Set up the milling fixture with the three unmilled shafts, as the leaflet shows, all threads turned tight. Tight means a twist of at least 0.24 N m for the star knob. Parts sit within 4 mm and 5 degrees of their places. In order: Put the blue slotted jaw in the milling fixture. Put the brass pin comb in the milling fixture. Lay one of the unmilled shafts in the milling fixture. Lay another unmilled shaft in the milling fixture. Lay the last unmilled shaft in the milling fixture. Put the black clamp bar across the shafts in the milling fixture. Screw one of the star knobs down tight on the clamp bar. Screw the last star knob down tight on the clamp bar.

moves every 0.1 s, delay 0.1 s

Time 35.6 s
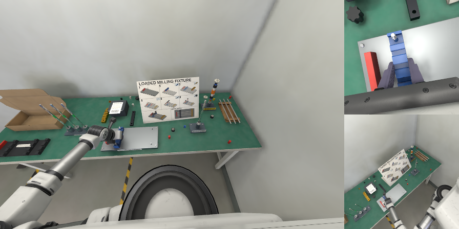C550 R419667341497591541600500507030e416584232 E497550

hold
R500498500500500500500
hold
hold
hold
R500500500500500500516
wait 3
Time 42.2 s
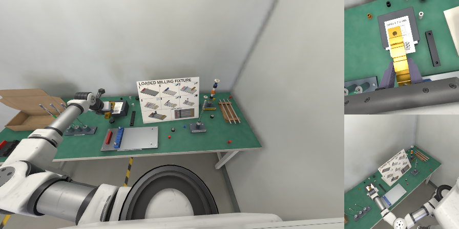C550 R407643372496589545600501508028e415575257 E497550

R547506474e498499476
R547507474
R548508475500501499500
R547509475
R546510474
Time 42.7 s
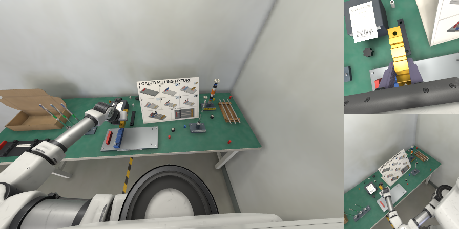C550 R432648359496589545600501507028e414575247 E497550

R547510474
R546510475
R543510476
R539510478
R534510481
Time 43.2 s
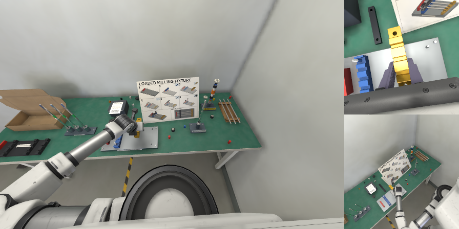C550 R455654346496589545600500507028e414580243 E497550

R527510485
R519511490
R511509494
R505504497
hold
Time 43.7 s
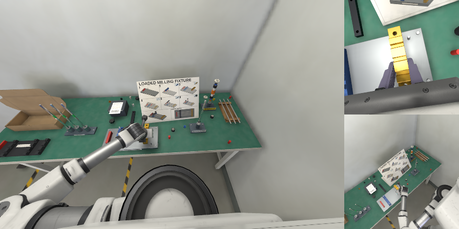C550 R464659341497589545600500507028e415586243 E497550

R500498499
R499498499501500500500
hold
R500498500
R501498500
R503499500
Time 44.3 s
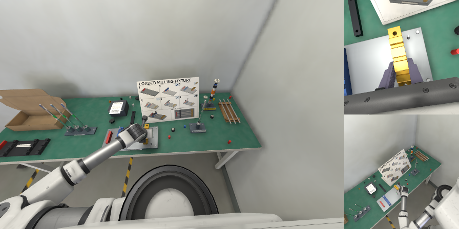C550 R464659341497589545600500507028e415586243 E497550

R505499500
R506499499501501500500
R506499499
R506499499501500500500
R506499500
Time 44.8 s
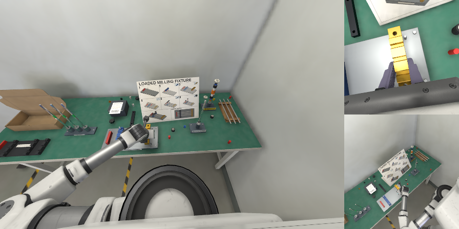C550 R467660341497589545600500506028e415588244 E497550

R506499500
R505499500
R505499500501500500500
R505500500
R505500499
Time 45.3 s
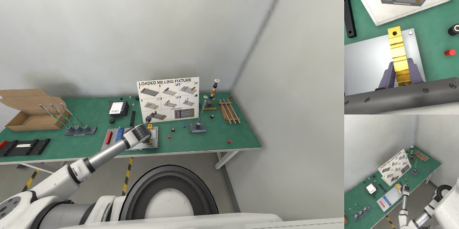C550 R470661341497589546600500507028e415590246 E497550

R505501499
R504502499
R502503500
R500503500501500500500
R500503500
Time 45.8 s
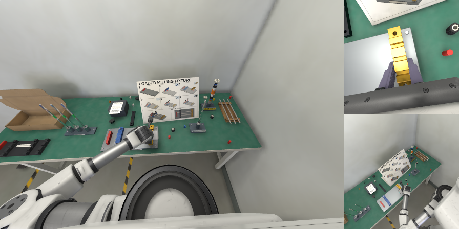C550 R471663341497589546600500507028e416592247 E497550

R500503499
R500503499
R500503500
R500503500
R500504499
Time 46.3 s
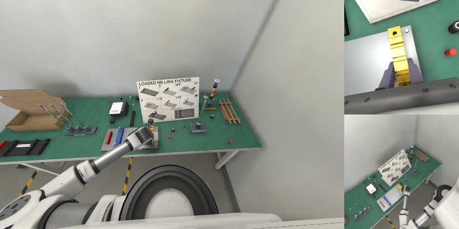C550 R471666341497589546600500507028e416594246 E497550

R500503499
hold
hold
R500498500
hold
hold
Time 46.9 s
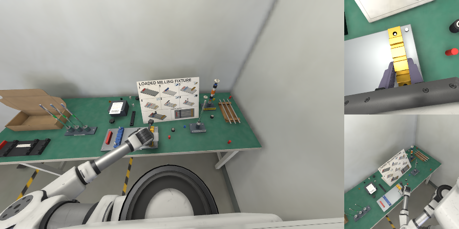C550 R471667341497588546600500507028e416595246 E497550

hold
R500500500500500500516
hold
hold
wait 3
R500498500
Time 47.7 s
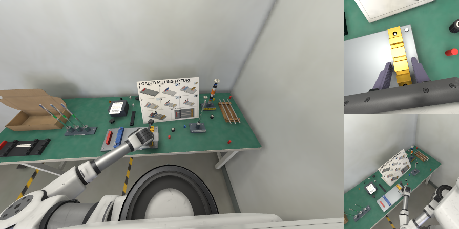C550 R471667341497588547600500507044e416595246 E497550

R500489499
R501478499
R506467502
R514460507499500499500
R527462513499501498500
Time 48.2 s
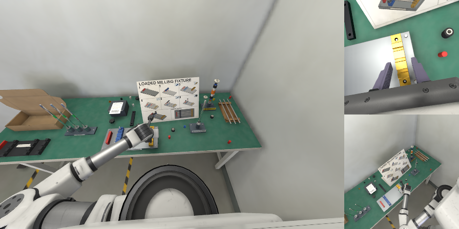C550 R474653342497589546600500507044e415588249 E497550

R538468519499501498500
R543472523498500498500e508491560
R544473524498500498500
R544474524499501498500
R544475525499501498500
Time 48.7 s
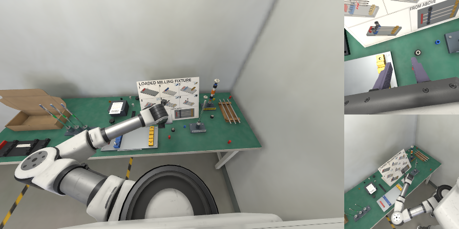C550 R498636355501590543600496506044e420583279 E497550

R544476525499500498500
R544475525500500497500
R544475526500501497500
R543475526500501497500
R544476526500501497500
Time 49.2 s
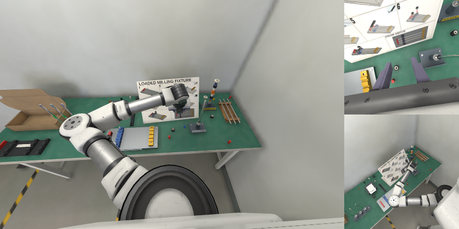C550 R519624368505590542600492505044e434578305 E497550

R544477526500501497500
R545480527500501496500
R546483527501501496500
R548488526501501496500
R550494525501501496500
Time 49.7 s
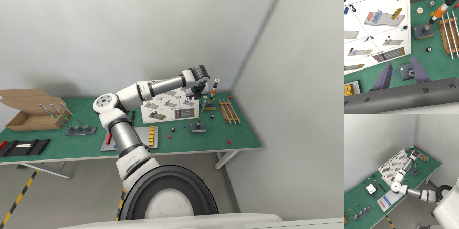C550 R544614382512590542599485503044e454574323 E497550

R551503524501501496500
R550510523
R549515521500501499500
R549518519
R548522519500500501500
